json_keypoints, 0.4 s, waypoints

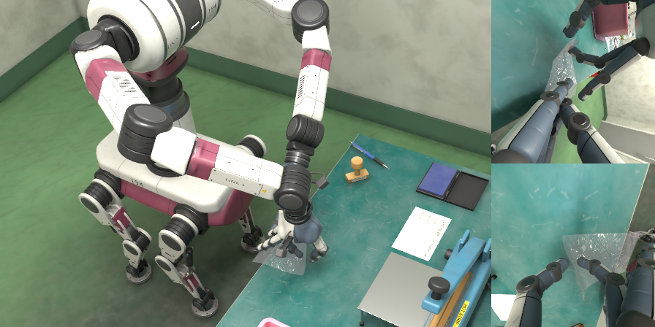R 692 -309 41, 1 7 -100, -99 -11 -2, 12, tips 0 -16 145, 23 101 131, 0 14 146, -23 96 135. L 599 -263 47, 14 -84 -53, -25 -55 80, 0, tips 0 -21 143, 23 -9 156, 0 -33 158, -23 -10 155. Camera 1226 -1113 1268, -46 56 -69, 83 54 -12
{"right": {"points": [690.6, -317.1, 160.9, 707.9, -306.8, 41.5, 676.1, -310.2, 40.9], "thumb": [0.0, -15.7, 144.7], "index": [23.0, 101.1, 130.6], "middle": [0.0, 14.0, 146.0], "ring": [-23.0, 96.0, 134.8]}, "left": {"points": [581.7, -163.0, 110.3, 596.5, -268.8, 54.9, 601.6, -257.9, 38.9], "thumb": [0.0, -20.7, 143.1], "index": [23.0, -9.2, 155.6], "middle": [0.0, -33.2, 157.9], "ring": [-23.0, -9.5, 155.1]}}

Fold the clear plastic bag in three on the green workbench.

{"right": {"points": [683.8, -313.3, 159.5, 707.9, -304.6, 40.7, 669.9, -308.1, 38.9], "thumb": [0.0, -18.2, 144.8], "index": [23.0, 103.0, 129.4], "middle": [0.0, 17.6, 146.1], "ring": [-23.0, 103.0, 128.6]}, "left": {"points": [582.1, -162.7, 108.8, 597.0, -268.4, 53.1, 602.0, -257.4, 37.1], "thumb": [0.0, -37.6, 131.4], "index": [23.0, -9.0, 155.4], "middle": [0.0, -8.4, 155.3], "ring": [-23.0, -9.0, 155.4]}}
